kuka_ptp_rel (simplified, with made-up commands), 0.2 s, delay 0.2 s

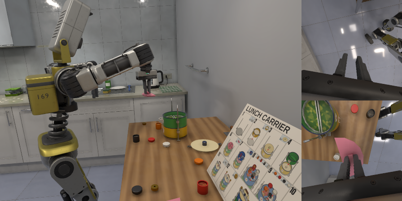R joints 110 16 -102 82 -70 87 -19, 469 -36 239, 0 0 -100, -99 13 0, 11. L joints 84 98 -76 138 96 -94 -10, 262 349 183, 0 0 -100, -77 -64 0, 23. Torso joints 455. Base. Camera -93 -1110 481, 46 85 -24, 87 -49 -6

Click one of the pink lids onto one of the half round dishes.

R: PTP_REL {A1 0.06, A2 -0.12, A3 0.01, A4 0.03, A5 0.01, A6 0.03, A7 0.15}
R: GRIP(0.0)
L: PTP_REL {A1 -0.01, A2 0.27, A3 -0.05, A4 0.01, A5 0.00, A6 0.12, A7 -0.26}
SET_base({forward 25.0, left -1.3, turn_left -5.28})
